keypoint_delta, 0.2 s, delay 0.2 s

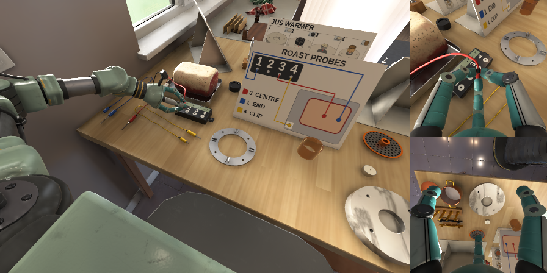R 521 294 21, 0 100 0, -64 0 77, 142, tips 0 -82 147, 71 41 147, -71 41 147. L -91 467 537, 81 56 19, 47 -42 -78, 10, tips 0 11 146, 11 -6 145, -13 -8 145. Base. Head 25 51. Camera 1417, 0 78 63, 100 0 0

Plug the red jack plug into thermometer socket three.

R500500500 L501503500498501508508492492t500484492i486517488m513508492 B500500500
